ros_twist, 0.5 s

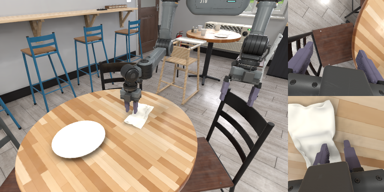R 448 -379 804, 0 0 -100, -11 -99 0, 34. L 519 70 970, 29 -12 -95, -2 -99 11, 94. Base. Camera 1142 -162 1330, -83 -18 -52, -21 98 0

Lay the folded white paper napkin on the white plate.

right_twist: {linear: {x: 0.021, y: 0.000, z: -0.005}, angular: {x: 0.01, y: 0.00, z: -0.12}}
right_gripper: {position: 0.022}
left_twist: {linear: {x: 0.000, y: 0.000, z: 0.000}, angular: {x: 0.00, y: 0.00, z: 0.00}}
left_gripper: {position: 0.094}
cmd_vel: {linear: {x: 0.000, y: 0.000}, angular: {z: 0.000}}
